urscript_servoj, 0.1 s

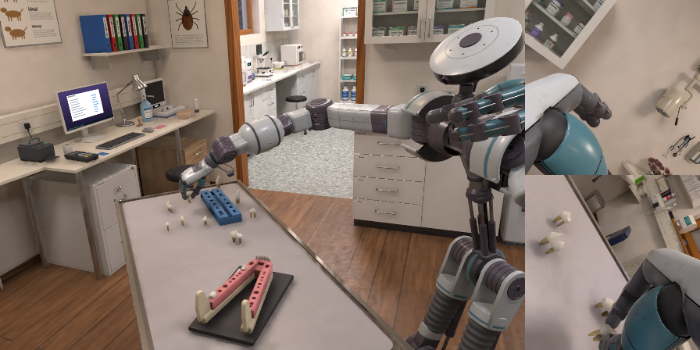R joints 99 65 -98 78 53 -38 15, 843 -612 69, 20 -43 -88, 97 22 12, 1, tips 21 42 153, 24 73 155, 9 54 81. L joints 46 57 32 123 45 -85 90, 548 583 599, 91 -35 -22, -39 -91 -17, 119, tips 21 14 152, 30 -130 154, 6 -130 154. Torso joints 546. Base. Camera 939 1098 740, -22 -92 -33, -97 25 -5
servoj([1.7259, 1.1284, -1.7178, 1.3659, 0.9257, -0.6640, 0.2539]) # right
rq_move(253) # right
set_thumb([0.021, 0.042, 0.153]) # right
set_index([0.024, 0.073, 0.155]) # right
set_middle([0.009, 0.054, 0.081]) # right
servoj([0.8110, 0.9991, 0.5553, 2.1431, 0.7811, -1.4873, 1.5663]) # left
rq_move(0) # left
set_thumb([0.021, 0.014, 0.152]) # left
set_index([0.030, -0.130, 0.154]) # left
set_middle([0.006, -0.130, 0.154]) # left
set_torso([0.546])
set_base([0.000, 0.000, 0.0000])

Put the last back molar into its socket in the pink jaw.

servoj([1.7348, 1.1304, -1.7118, 1.3695, 0.9367, -0.6762, 0.2404]) # right
rq_move(254) # right
set_thumb([0.022, 0.053, 0.150]) # right
set_index([0.025, 0.063, 0.152]) # right
set_middle([0.009, 0.055, 0.079]) # right
